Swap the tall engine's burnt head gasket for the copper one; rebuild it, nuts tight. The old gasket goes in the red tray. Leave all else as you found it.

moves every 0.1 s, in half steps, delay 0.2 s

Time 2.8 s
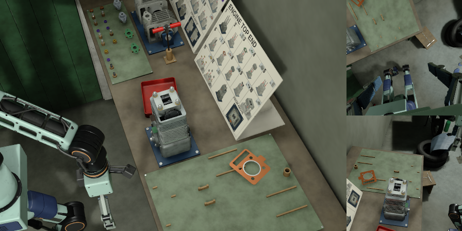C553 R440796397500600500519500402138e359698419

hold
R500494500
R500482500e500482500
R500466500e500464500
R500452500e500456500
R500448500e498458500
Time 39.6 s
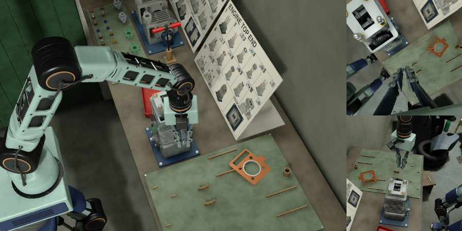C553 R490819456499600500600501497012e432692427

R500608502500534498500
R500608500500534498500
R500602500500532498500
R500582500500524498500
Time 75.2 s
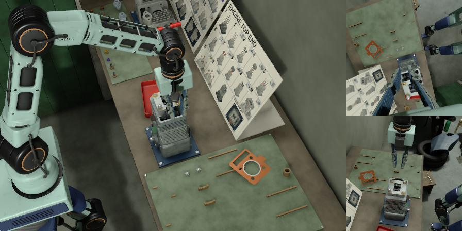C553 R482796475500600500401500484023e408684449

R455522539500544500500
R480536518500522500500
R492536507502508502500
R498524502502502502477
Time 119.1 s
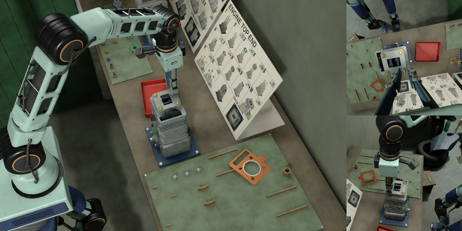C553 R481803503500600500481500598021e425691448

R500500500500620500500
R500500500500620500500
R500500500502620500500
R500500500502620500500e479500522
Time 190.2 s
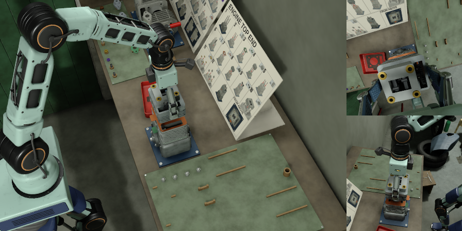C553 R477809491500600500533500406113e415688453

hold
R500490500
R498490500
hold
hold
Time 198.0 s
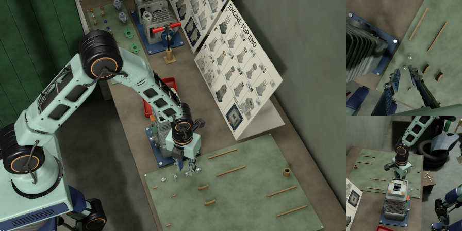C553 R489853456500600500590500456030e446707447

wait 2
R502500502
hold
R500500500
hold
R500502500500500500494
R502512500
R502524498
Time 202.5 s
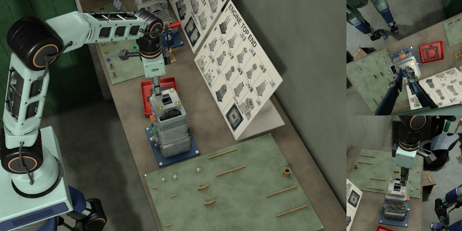C553 R468796495500600500472501596012e416684437

R497518505
R500508500500500500500
hold
hold
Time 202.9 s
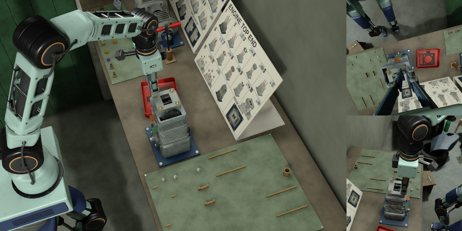C553 R466800498500600500466500594012e417685439

R502504500
R502510500
R502512500
R500510500
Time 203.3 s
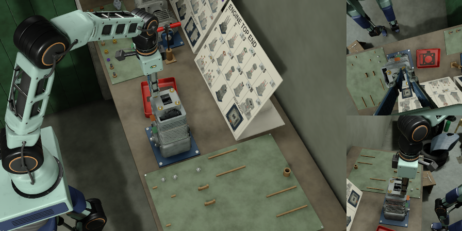C553 R467801498500600500466500594012e418686439

R500508500
R500510500502508498500
R500506500500550500500
R500506500500594502500
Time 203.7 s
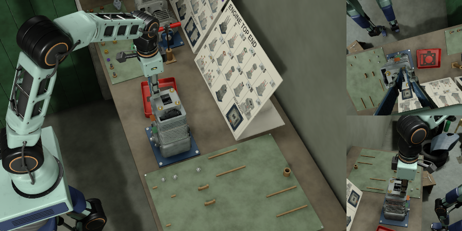C553 R467802498501600500468500595012e419686439

R500506500502616500500
R500506500502622500500
R500506500500624500500
R500506500500622500500
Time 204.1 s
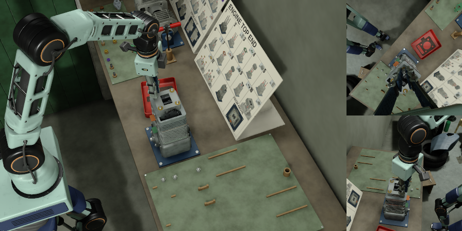C553 R467802498500600501544499590012e416686442

R500506500502620500500
R500506500502620500500
R500506502502622500500
R500506502500624502500
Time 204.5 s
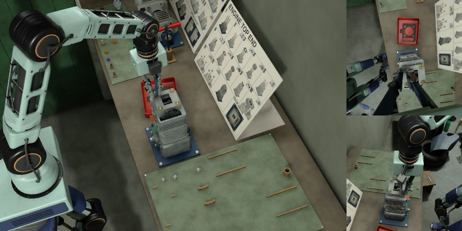C553 R467802498501600500597499523012e414685445

R500506502502620502500
R500506502502622500500
R500504502500620500500
R500504502500620500500
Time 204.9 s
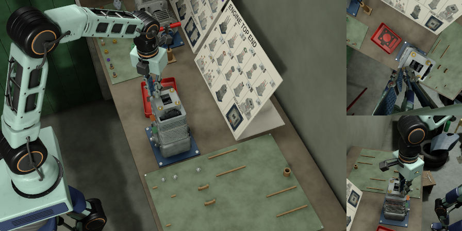C553 R467802498500600500578500437012e411685447

R500504502502622500500
R500504502502624500500e486502519
R500504502500624500500
R500504502500624500500
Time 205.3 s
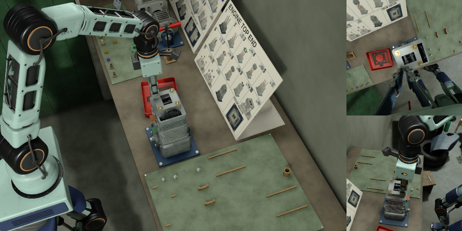C553 R467802498500600500500500400012e409685450

R500504502502620500500
R500504502502620500500
R498502502502622500500
R498498502500620500500
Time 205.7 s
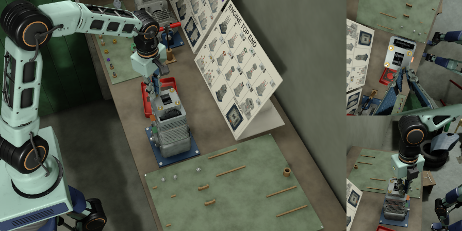C553 R467802498500600500421500439012e406685453

R498496502500622500500
R498494502502612500500
R498492502502570500500
hold
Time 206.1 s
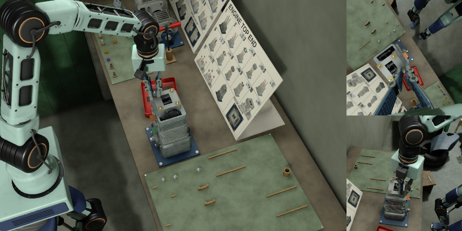C553 R467802498500600500402500521012e404686456

hold
hold
R498492502500500500510
R498492502500500502509
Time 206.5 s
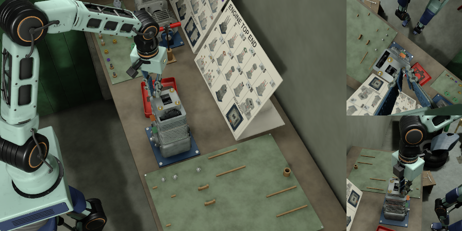C553 R467802498500600500405500532012e403686456

hold
hold
R500502500500474500500
R500500500500426500500
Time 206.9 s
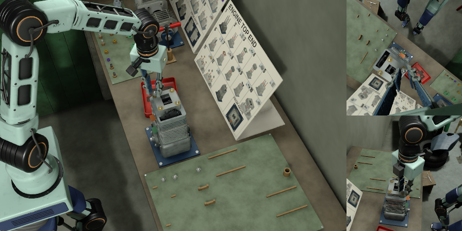C553 R467801498500600500405500532021e403686457

R500500498500390500500
R500500498500380500500
R500500500500382500500
R500500500500380500500
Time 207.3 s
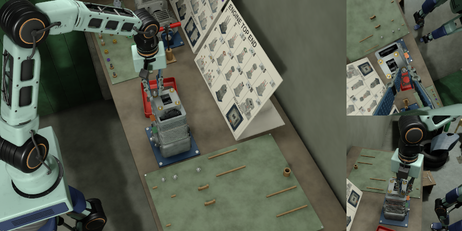C553 R467802498500600500407500464021e405685454

R500500500500378500500
R500502500500380500500
R500502500500378500500
R500500500500382500500
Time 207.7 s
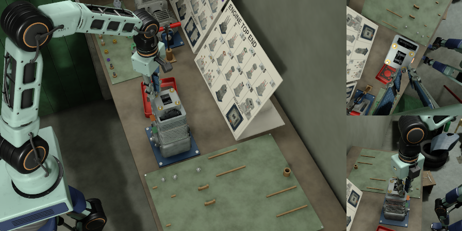C553 R467802498500600500470500404021e408685451

R502500500500380500500
R502500500500378500500
R502500500500378500500
R500500500500380500500
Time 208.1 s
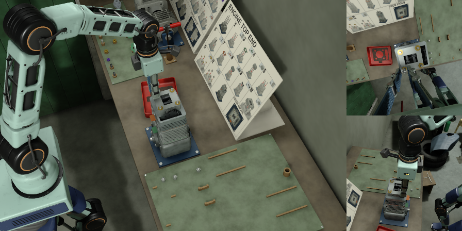C553 R467802498500600500556500417021e410685448

R500500500498382500500
R500500500498380500500
R500500500500382500500
R500502498500380500500
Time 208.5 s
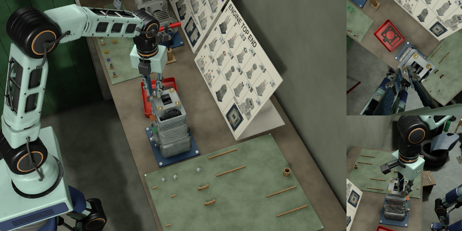C553 R467802498500600500600500493021e413685446

R500502498500382500500
R500500500500382500500
R500500500498380500500
R500502500498378500500
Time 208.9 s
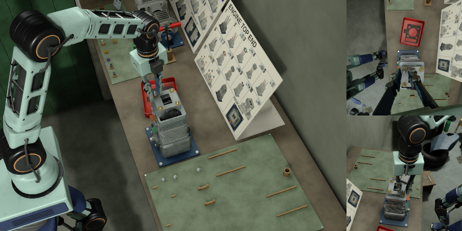C553 R467802498500600500569500573021e415685443

R500502500500388500500
R500500500500404500500
R500498500500436500479e502500498
R500500500500470500500
